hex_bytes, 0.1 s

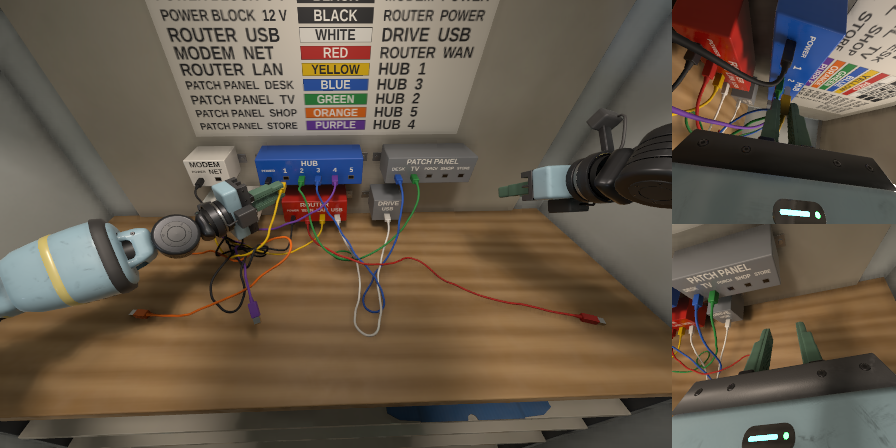R 350 253 398, -8 64 77, 100 1 9, 34. L -129 285 452, 70 -1 71, -2 -100 0, 12. Base. Head 0 40. Camera 476, 0 64 76, 100 0 0

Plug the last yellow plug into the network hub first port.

800800800800800800B198087FF808800800800FFF800800800800800
